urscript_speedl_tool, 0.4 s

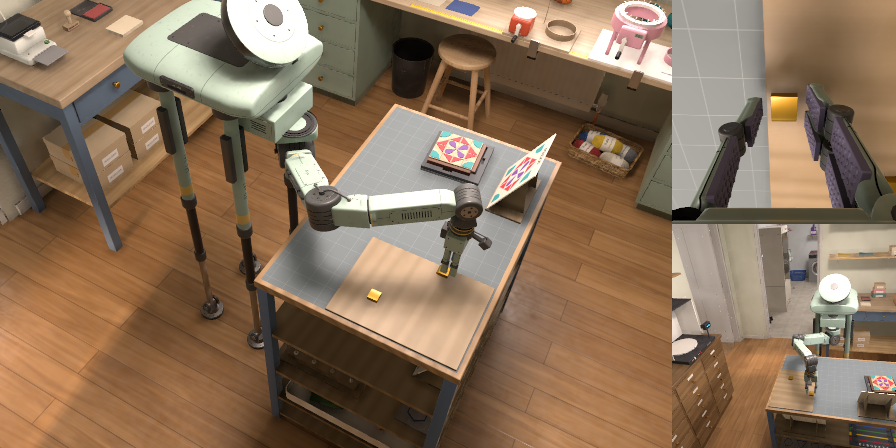R 351 1390 1085, 0 100 0, -47 0 -88, 40. Base. Camera 1455, 2 75 66, 100 -2 0

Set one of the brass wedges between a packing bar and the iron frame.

speedl(in_tool([0.000, 0.000, 0.063, 0.00, 0.00, 0.00]), a=5)
rq_move(171)
set_base([0.000, 0.000, 0.000])
